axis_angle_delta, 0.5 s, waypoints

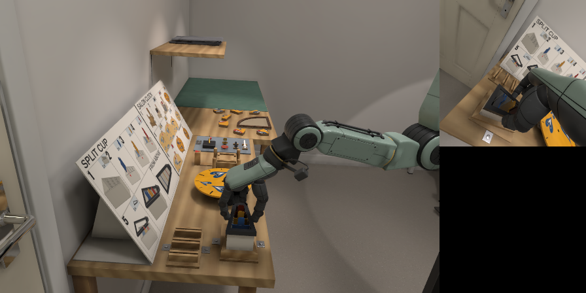R 561 203 92, 2 -1 -100, 98 20 2, 33, tips 19 19 149, 19 88 150, 8 54 76, -13 52 67. Camera 469 862 567, 21 -89 -40, -97 -25 5

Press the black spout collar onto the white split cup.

position: 0.0 0.0 1.1; rotation: -0.21 0.95 -0.22 0.1; gripper: 3.6; thumb: 0.0 -0.2 -0.1; index: 0.0 0.3 0.0; middle: 0.0 0.0 0.0; ring: 0.0 0.0 0.0
